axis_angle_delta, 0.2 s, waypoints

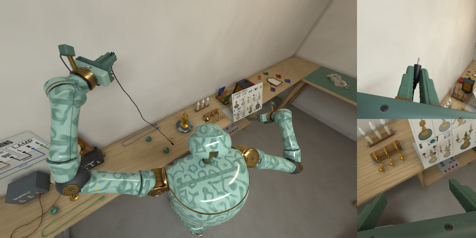R 337 -554 307, 64 1 -77, 1 -100 0, 110. L 429 293 827, 85 -53 3, -51 -83 -24, 12. Base. Camera -94 173 1048, 60 -16 -78, -27 -96 -1

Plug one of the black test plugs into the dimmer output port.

right position: 0.0 -0.1 -0.1; rotation: 0.97 -0.23 0.02 0.1
left position: -0.1 -0.2 0.1; rotation: 0.72 -0.69 -0.11 0.1; gripper: 0.0
base: -0.2 3.3 -0.8
